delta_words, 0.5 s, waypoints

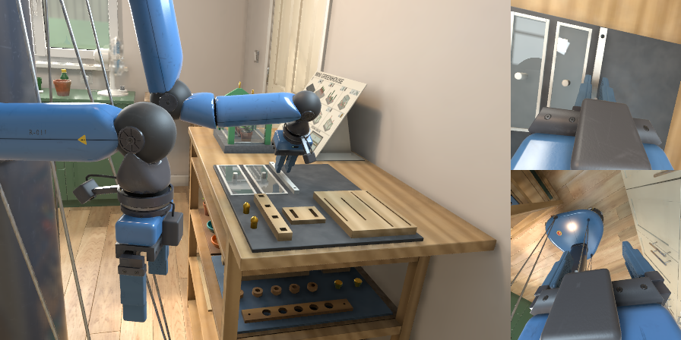R -125 348 466, 0 100 0, -5 0 -100, 94. L 106 350 1050, -12 87 49, 97 0 25, 19. Base. Camera 393, 3 33 94, 100 -8 0

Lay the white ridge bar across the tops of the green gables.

R right 0 L left 1 down 17 away 5 tipaway 0 B500500500
